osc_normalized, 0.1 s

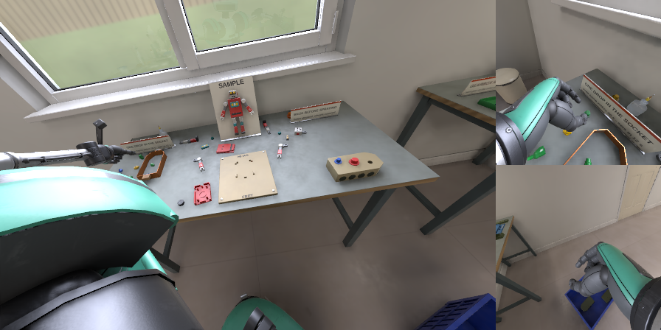R 526 -469 193, 69 4 -72, 5 -100 0, 16, tips 15 25 124, 15 69 126, 7 43 74, -10 40 66, -21 39 60. L 225 877 70, 64 27 -72, 38 -92 0, 14, tips 15 -26 124, 15 -68 125, 7 -43 74, -10 -41 66, -21 -39 59. Base. Head 40 34. Camera 164 57 464, 49 53 -69, 63 -76 -14

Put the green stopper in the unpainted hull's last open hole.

[0.000, 0.000, 0.000, 0.000, 0.000, 0.000, 0.68, 0.000, 0.000, 0.000, 0.000, 0.000, 0.000, 0.000, 0.000, 0.000, 0.000, 0.000, 0.000, 0.000, 0.000, 0.000, 0.008, 0.007, -0.019, 0.004, 0.003, -0.002, 0.69, 0.000, 0.000, 0.000, 0.000, 0.000, 0.000, 0.000, 0.000, 0.000, 0.000, 0.000, 0.000, 0.000, 0.000, 0.000, 0.000, 0.000, 0.000, 0.000, 0.000]
